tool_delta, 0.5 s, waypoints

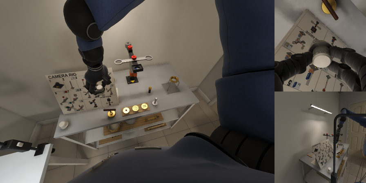R -221 410 357, -24 95 19, -64 -1 -77, 25, tips 0 -23 175, 15 25 177, -15 24 178. Base. Camera 660, 0 78 62, 100 0 0

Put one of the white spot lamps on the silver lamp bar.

R517343382501502505485t500523490i500483495m500477491 B500500500
